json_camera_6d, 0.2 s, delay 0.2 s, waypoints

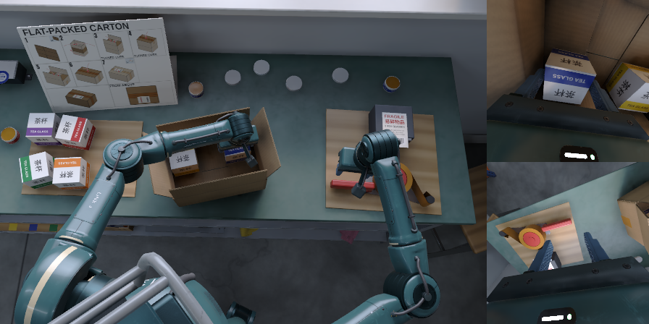R 281 27 1048, -1 29 96, -99 -12 3, 60. L -22 -50 1257, -6 19 98, -97 20 -10, 86. Base. Camera 1265, 0 -30 -95
{"right": {"position": [0.281, 0.027, 1.048], "rotation": [-0.119, 0.951, -0.287, -0.993, -0.117, 0.026], "gripper": 0.060}, "left": {"position": [-0.022, -0.050, 1.257], "rotation": [0.219, 0.960, -0.172, -0.974, 0.204, -0.099], "gripper": 0.086}, "base": [0.000, 0.000, 0.000]}

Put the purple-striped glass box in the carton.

{"right": {"position": [0.282, 0.027, 1.048], "rotation": [-0.118, 0.950, -0.290, -0.993, -0.116, 0.025], "gripper": 0.060}, "left": {"position": [-0.022, -0.059, 1.222], "rotation": [0.219, 0.959, -0.178, -0.974, 0.203, -0.101], "gripper": 0.086}, "base": [0.000, 0.000, 0.000]}
